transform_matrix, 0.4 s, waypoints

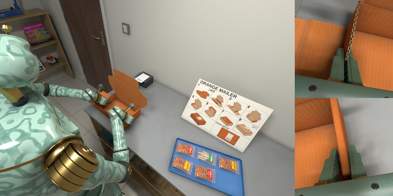R 475 -50 857, 59 2 -81, 0 -100 -3, 18. L 486 198 851, 65 -1 -76, -1 -100 0, 3. Base. Camera 62 -488 1657, 56 43 -71, 62 -78 2
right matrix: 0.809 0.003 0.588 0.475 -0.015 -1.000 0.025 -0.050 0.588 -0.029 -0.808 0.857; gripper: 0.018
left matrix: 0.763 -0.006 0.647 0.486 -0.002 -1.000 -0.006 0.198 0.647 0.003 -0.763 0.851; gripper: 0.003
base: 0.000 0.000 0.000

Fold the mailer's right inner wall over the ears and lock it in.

right matrix: 0.817 -0.003 0.576 0.476 -0.007 -1.000 0.005 -0.048 0.576 -0.009 -0.817 0.843; gripper: 0.011
left matrix: 0.760 -0.009 0.650 0.487 0.002 -1.000 -0.015 0.201 0.650 0.013 -0.759 0.849; gripper: 0.000
